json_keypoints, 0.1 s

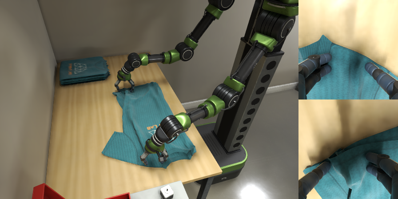R 703 -197 838, 1 0 -100, -99 14 -1, 62, tips 0 -40 145, 12 39 147, -12 39 146. L 679 397 838, 0 0 -100, 100 -1 0, 58, tips 0 38 145, 12 -37 146, -12 -37 146. Base. Camera 875 956 1716, -22 -74 -64, -96 28 1
{"right": {"points": [702.4, -197.2, 958.4, 743.9, -203.1, 838.6, 662.5, -191.4, 838.1], "thumb": [0.0, -40.4, 145.4], "index": [11.5, 38.8, 146.6], "middle": [-11.5, 39.3, 146.3]}, "left": {"points": [679.3, 397.9, 957.7, 718.0, 396.9, 837.5, 639.7, 397.8, 837.8], "thumb": [0.0, 38.4, 145.3], "index": [11.5, -37.0, 146.3], "middle": [-11.5, -37.1, 146.4]}, "base": [0.0, 0.0, 0.000]}

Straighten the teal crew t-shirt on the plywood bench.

{"right": {"points": [702.3, -196.8, 954.9, 743.9, -202.8, 835.2, 662.3, -191.1, 834.6], "thumb": [0.0, -41.1, 144.7], "index": [11.5, 38.9, 146.8], "middle": [-11.5, 39.6, 146.4]}, "left": {"points": [678.7, 397.7, 954.0, 717.6, 396.5, 833.9, 639.4, 397.5, 834.1], "thumb": [0.0, 38.6, 145.3], "index": [11.5, -37.5, 146.3], "middle": [-11.5, -37.9, 146.7]}, "base": [-0.2, 0.0, 0.000]}
